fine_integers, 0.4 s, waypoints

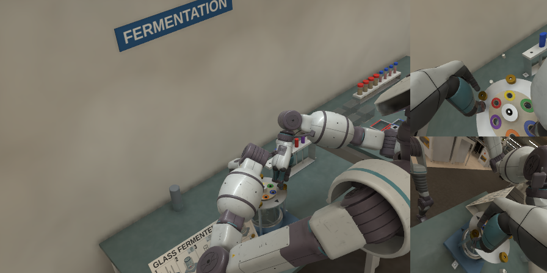R 562 -38 228, 0 2 -100, -34 94 2, 18, tips 22 31 153, 23 86 155, 8 54 92. L 675 88 219, 1 0 -100, -100 1 -1, 18, tips 21 -31 153, 23 -85 155, 9 -54 93. Base. Camera -386 929 1378, 70 -46 -55, -61 -78 -12
56155,-3842,22839,-5484,30928,259,1837,2157,3125,15326,2278,8577,15498,837,5426,9237,67523,8781,21933,-22033,22228,-138,1847,2121,-3080,15313,2267,-8532,15491,860,-5402,9304,0,0,0

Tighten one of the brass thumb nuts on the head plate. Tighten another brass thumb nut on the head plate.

56137,-3847,21101,-5461,30933,255,1895,2202,3188,15325,2239,8587,15475,833,5438,9260,67493,8686,21411,-22017,22234,-159,1834,2146,-3078,15307,2260,-8513,15486,856,-5411,9324,1,4,0
